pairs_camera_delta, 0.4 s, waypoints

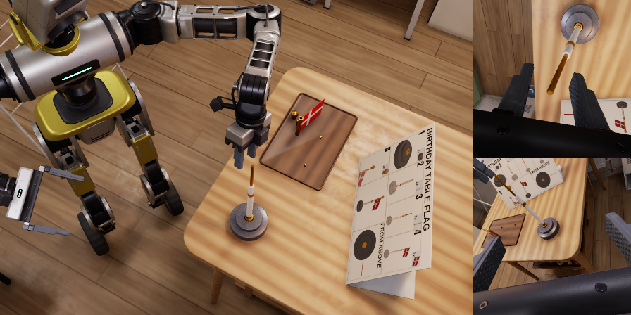R -364 105 1119, 91 25 32, -19 96 -20, 110. L 21 1 1222, -7 69 72, 62 -53 58, 40. Camera 1434, 1 -50 -87

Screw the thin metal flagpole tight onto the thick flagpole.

R: position x=+0 y=+0 z=+0 rotation rx=+0.0 ry=+0.1 rz=+0.1 | L: position x=-10 y=+7 z=+40 rotation rx=-9.9 ry=-33.4 rz=-24.4
